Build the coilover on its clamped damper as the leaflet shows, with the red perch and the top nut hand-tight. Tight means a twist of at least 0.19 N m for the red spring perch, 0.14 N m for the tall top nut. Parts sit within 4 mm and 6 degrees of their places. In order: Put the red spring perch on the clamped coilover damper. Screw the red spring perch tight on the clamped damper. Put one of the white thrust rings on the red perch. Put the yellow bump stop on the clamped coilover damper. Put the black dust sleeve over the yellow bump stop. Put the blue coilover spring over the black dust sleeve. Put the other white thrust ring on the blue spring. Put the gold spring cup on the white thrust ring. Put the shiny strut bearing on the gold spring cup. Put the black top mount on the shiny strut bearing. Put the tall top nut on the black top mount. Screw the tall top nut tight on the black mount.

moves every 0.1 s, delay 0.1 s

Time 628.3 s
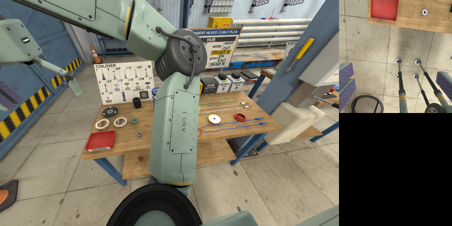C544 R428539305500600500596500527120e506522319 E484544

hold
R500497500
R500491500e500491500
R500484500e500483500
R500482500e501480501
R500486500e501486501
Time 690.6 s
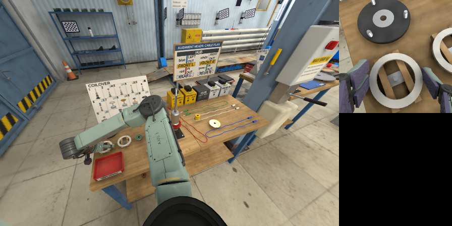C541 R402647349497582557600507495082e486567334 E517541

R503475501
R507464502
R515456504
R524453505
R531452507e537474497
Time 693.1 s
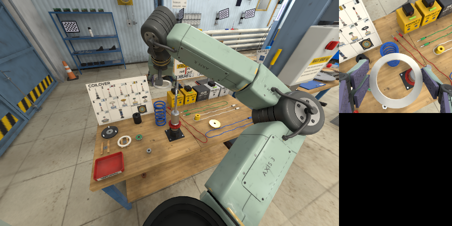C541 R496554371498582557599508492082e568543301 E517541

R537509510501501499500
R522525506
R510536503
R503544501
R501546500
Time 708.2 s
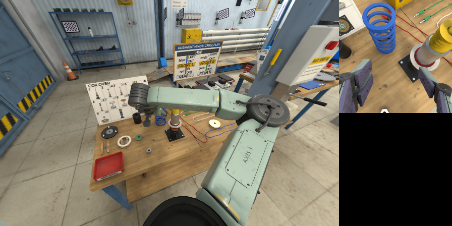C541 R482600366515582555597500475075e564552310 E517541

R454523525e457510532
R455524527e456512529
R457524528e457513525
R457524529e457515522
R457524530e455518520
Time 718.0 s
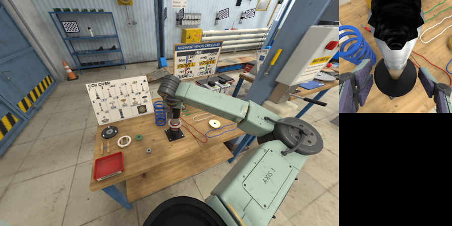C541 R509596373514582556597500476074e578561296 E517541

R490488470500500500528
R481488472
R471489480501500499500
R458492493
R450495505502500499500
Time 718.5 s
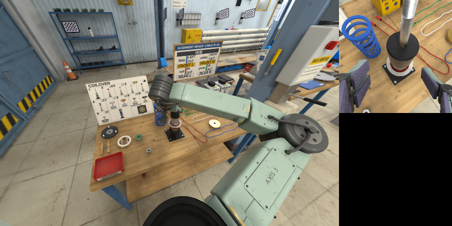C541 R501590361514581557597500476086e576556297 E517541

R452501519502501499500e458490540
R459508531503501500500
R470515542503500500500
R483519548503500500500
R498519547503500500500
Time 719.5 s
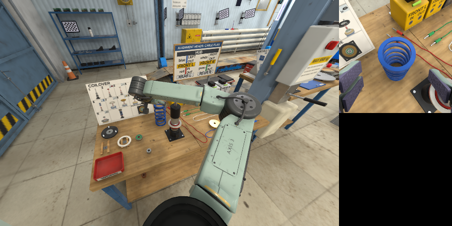C541 R480599390516577561597500475102e554555319 E517541

hold
hold
R502505503
R503510508
R504518514e500514504
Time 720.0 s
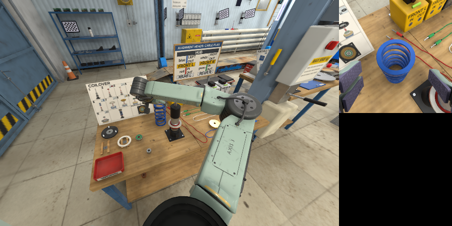C541 R481600391516577562597500475102e555556319 E517541

R505523519
R505527521
R505525520
R504519516
R503513510
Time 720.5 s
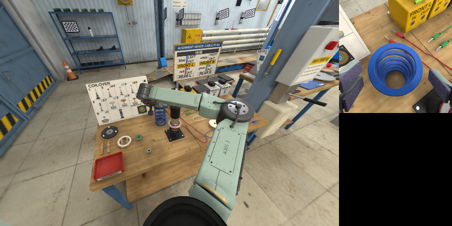C541 R484612401516577562597500475102e554563321 E517541

R501506505
hold
hold
R500500500500500500468
hold
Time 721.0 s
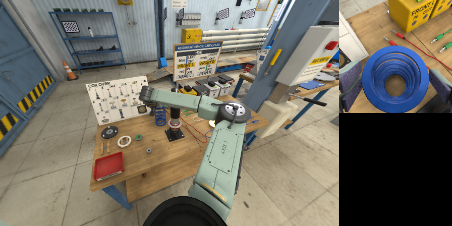C541 R485615403516577562597500475102e553565321 E517541

hold
hold
hold
hold
hold
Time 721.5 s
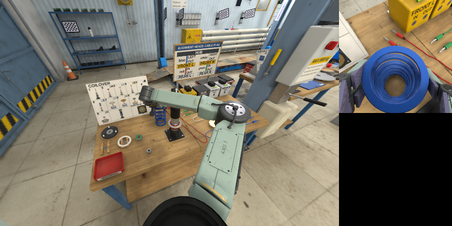C541 R485615403516577562597500475082e553565321 E517541

hold
R500499500
R500494500
R500486500
R500471499
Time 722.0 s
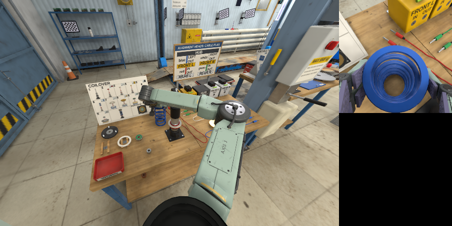C541 R485615403517577562597499475080e553564321 E517541

R500458498
R499445495e499478495
R500440494e499476494
R501438493
R501438493
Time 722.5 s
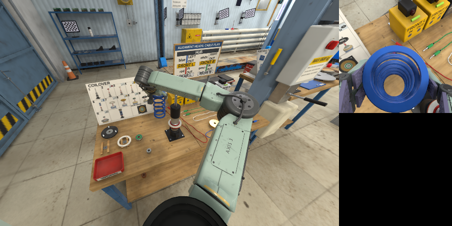C541 R485591401516577561597500475080e553555319 E517541

R500437491
R500438491
R500438492
R501438492e492477492
R503439491e492480493
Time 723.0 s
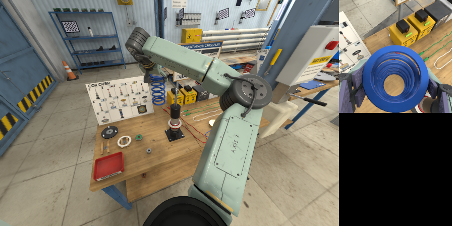C541 R485560397516577561597500475080e550540315 E517541

R505441489501499500500e492487497
R510442484e495487494
R514445480e500483488
R520449477
R525452474
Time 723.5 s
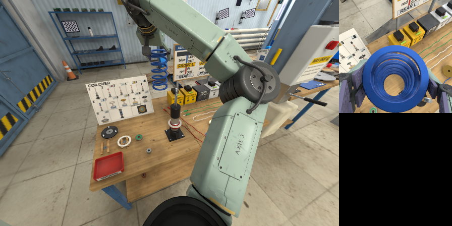C541 R490531390515577562597500476080e546531312 E517541

R532467472
R537480472
R536495476
R528505482
R517511490
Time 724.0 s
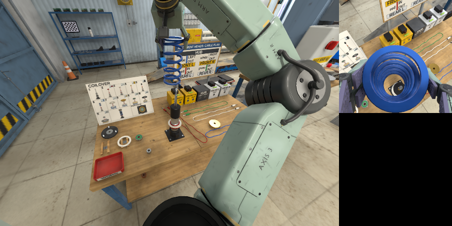C541 R506520376515577562597500476080e556526300 E517541

R507512495500500500500
R501508498
hold
hold
hold
R500501499500500499500
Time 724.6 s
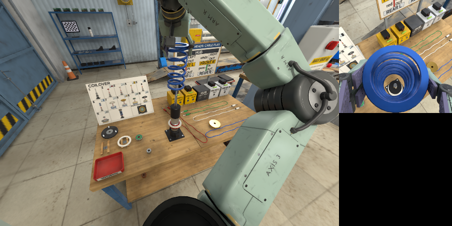C541 R509524375515577562597500476080e562530298 E517541

R500506499499500498500
R500516499
R500527499
R500538499
R500542499
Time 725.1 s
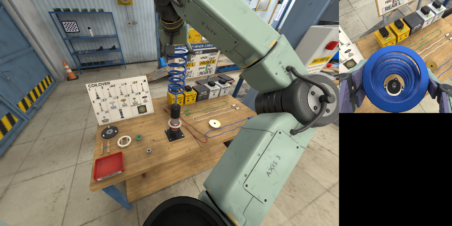C541 R509531375517577562597498476080e564533298 E517541

R500540499
R500536499
R499528499
R500523498
R500523498
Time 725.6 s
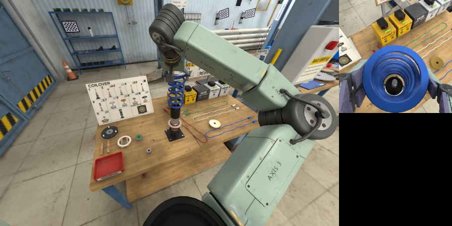C541 R509552375517577562597498476080e571543297 E517541

R500528499e506516501
R500536499e507520502
R500541499e508522501
R500542499
R500539498
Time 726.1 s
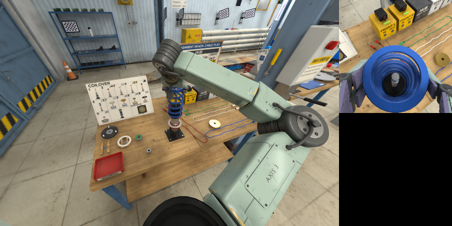C541 R509570375517577562597498476080e575552297 E517541

R499529499
R499519498
R500512499
R500508498
R500503499
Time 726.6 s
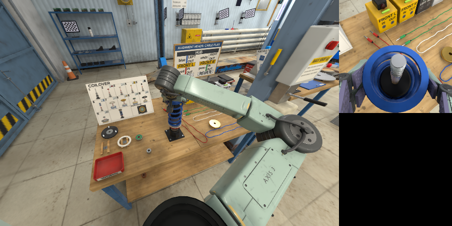C541 R509585375517577561597498476080e577559297 E517541

hold
hold
R500500500500500500522
hold
hold
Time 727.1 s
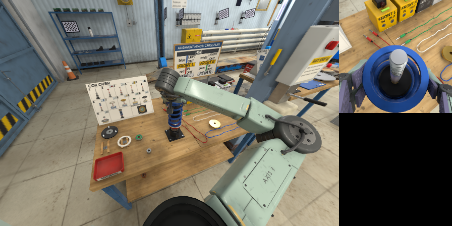C541 R509586375517577561597498476082e577559297 E517541

hold
hold
hold
R500499497
R499498493
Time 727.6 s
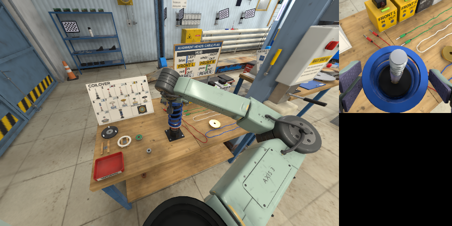C541 R509586375517577561597498476102e577559297 E517541

R496494485e501498498
R494490475e500491495
R489489468499500500500e501477489
R484493467498500500500e497473492
R475500472495499501500
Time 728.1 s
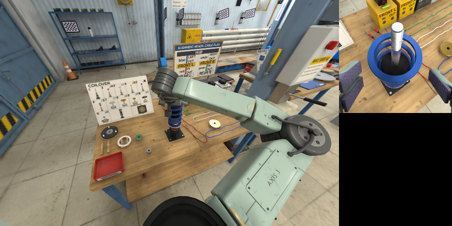C541 R506583365517577561597498476102e578555294 E517541

R464511479491498502500
R456521487489497503496
R453527494489497503500
R454530498488497503500
R453531498488497503500e465512537
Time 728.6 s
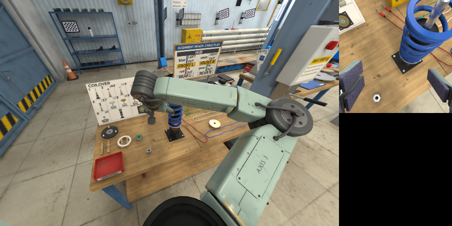C541 R488589356512585551598498480098e568550305 E517541

R454531499488496502500
R454531499489496502500
R454531500489496503500
R455531501489497503500
R456532502489497503500
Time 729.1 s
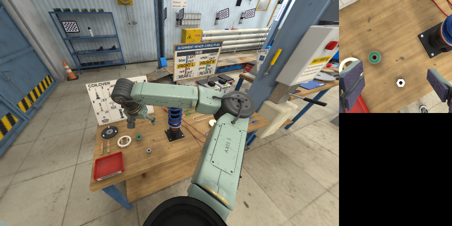C541 R464606356506595532599498486098e549556322 E517541

R455533502488497502500
R456532503489496502500
R456532504489496502500
R459531505490497502500
R465527505491497502500
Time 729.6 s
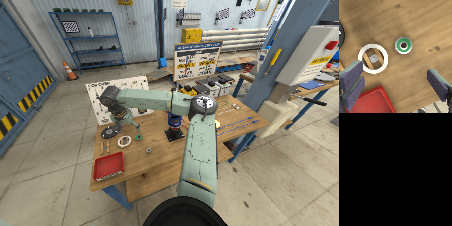C541 R441623357502599511600499492098e528566333 E517541

R474521504493498502500
R482513503496499501500
R490507502498499501500
hold
R500500500
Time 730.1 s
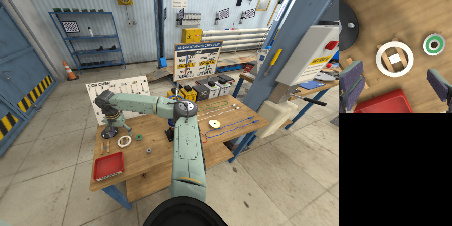C541 R428632359500600500600500495098e515573336 E517541

hold
R500500500
R500504500e501505500
R500511500e501508500
R500521500e500513501
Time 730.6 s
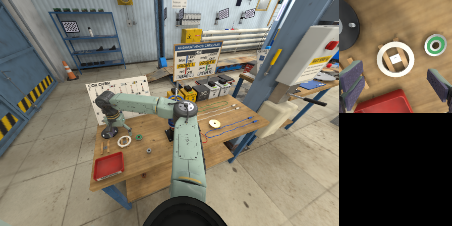C541 R428633359500600500600500495098e516574336 E517541

R500530500
R500531500
R500526500
R500516500
R500506500
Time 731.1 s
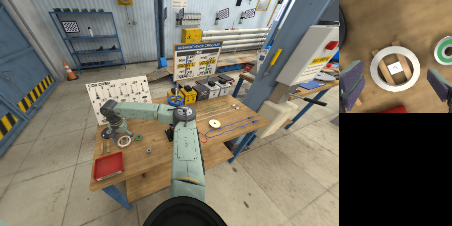C541 R428646359500600500600500495098e516581336 E517541

hold
hold
R500500500500500500471
hold
hold
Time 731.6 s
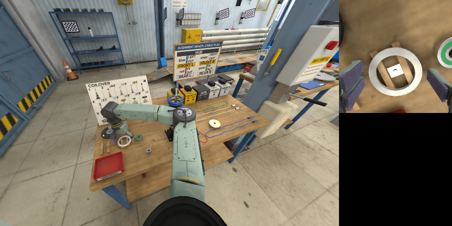C541 R428648359500600500600500495096e516582336 E517541

hold
hold
hold
hold
hold
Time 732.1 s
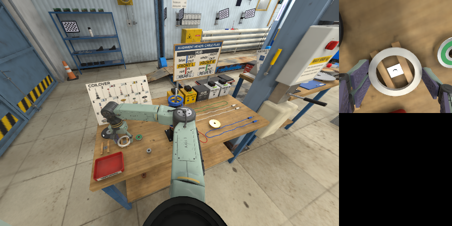C541 R428648359500600500600500495082e516582336 E517541

R500497500
R500492500
R501482500
R503471501
R508461502
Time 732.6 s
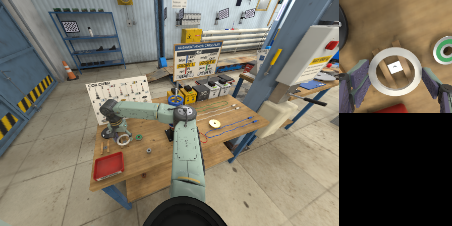C541 R429643359500600500600500495082e516580336 E517541

R514454503
R521451504
R525451504
R527451505
R527451505
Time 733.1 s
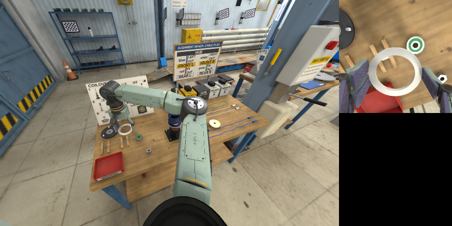C541 R438618361499600500600501495082e523568334 E517541

R528451506e519471490
R530452506e519465487
R532455506
R534455507
R535457508
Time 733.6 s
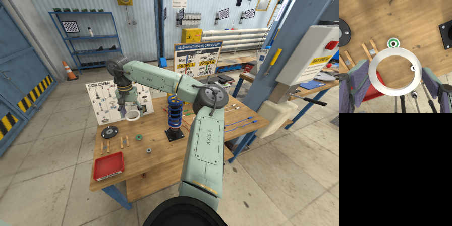C541 R454593364499600500600501495082e533553329 E517541

R538458508
R539461508
R541463508
R543465508
R544466508
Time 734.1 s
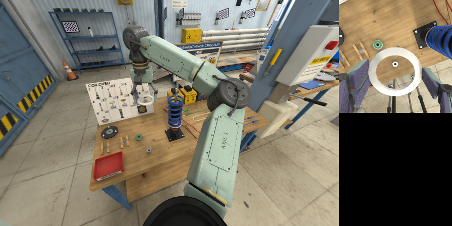C541 R474572367499600500600501495082e543545321 E517541

R545467509
R545468509
R544470509e510480483
R540473508e508476481
R534484507e508483484
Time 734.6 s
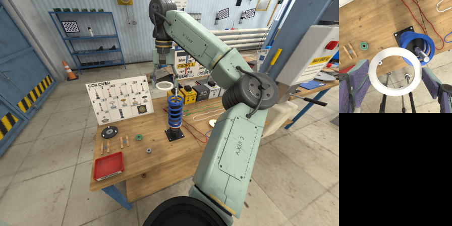C541 R497556372499600500600501495082e550538313 E517541

R531498507
R524514506
R514528504
R505535502
R501538500
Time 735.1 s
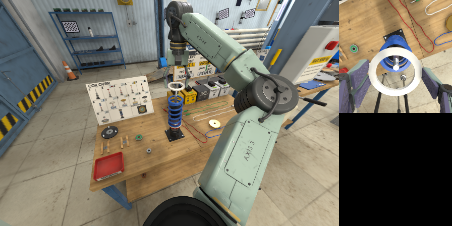C541 R509561374500600500600500495082e557537308 E517541

R500533500
R500524500
R500512500
R499505499
hold
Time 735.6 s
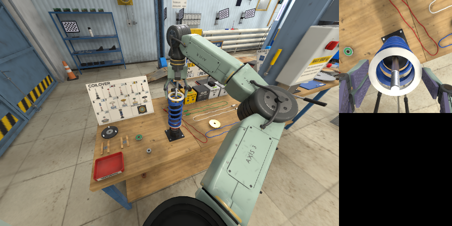C541 R509574374500600500600500495082e562544308 E517541

hold
hold
R500503501
R501507502
R501510501
R501509500
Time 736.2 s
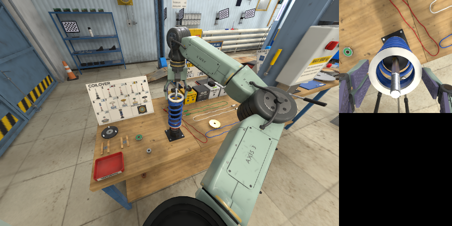C541 R509576375500600500600500495082e562545308 E517541

R500505500
hold
hold
hold
R500500500500500500516
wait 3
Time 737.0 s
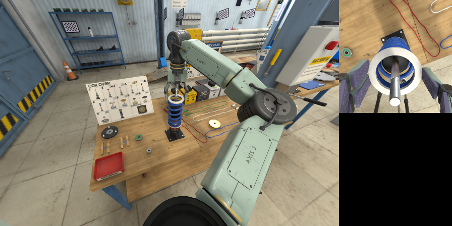C541 R509578375500600500600500495082e563546308 E517541

hold
hold
hold
hold
R500497500
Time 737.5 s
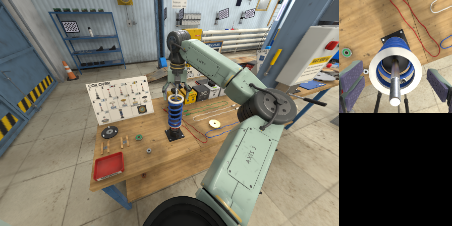C541 R509578375500600500600500495098e563546308 E517541

R500492500
R503486505500501500500
R506483513500502500500
R512486525500503500500
R518493537500504500500
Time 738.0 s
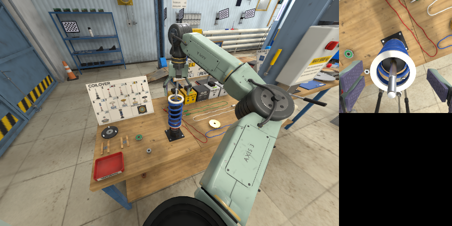C541 R511572378500600500600500494098e560544309 E517541

R525503542500506499500
R532513541501507499500
R538524533501507500500
R542532523501506500500
R543537514501506499500
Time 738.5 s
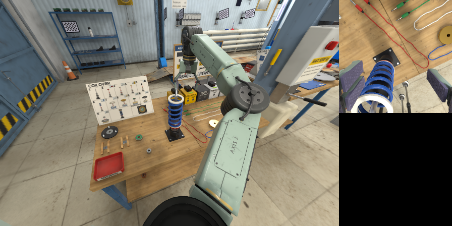C541 R526577397499600499599501483098e552546316 E517541

R543538510501506499500
R544540507501507500500
R542539505501506500500
R542539502501506499500
R543540499500506499500
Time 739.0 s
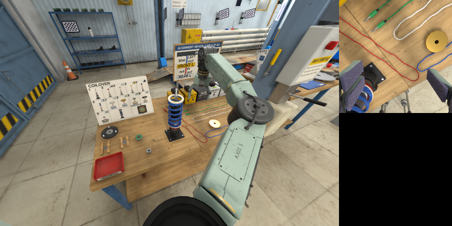C541 R549597401500600500596500472098e560556314 E517541

R542540497500506500500
R542540495500506500500
R542540493501507500500
R541539492501507500500
R538537493500506500500
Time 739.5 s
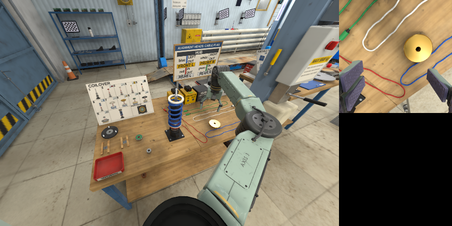C541 R570618398500600500592500461098e569566309 E517541

R535533494500505499500
R526525495500504499500
R517516497
R510509498
hold
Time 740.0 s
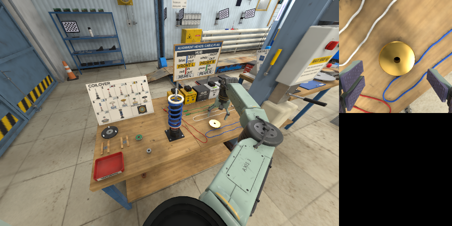C541 R584631396500600500589500455098e572574306 E517541

hold
hold
R499507500
R499516500
R499527500
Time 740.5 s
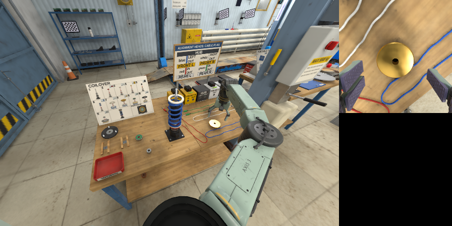C541 R585634396500600500589500455098e572574306 E517541

R499532500
R499529500
R500521500
R500510500
R500503500
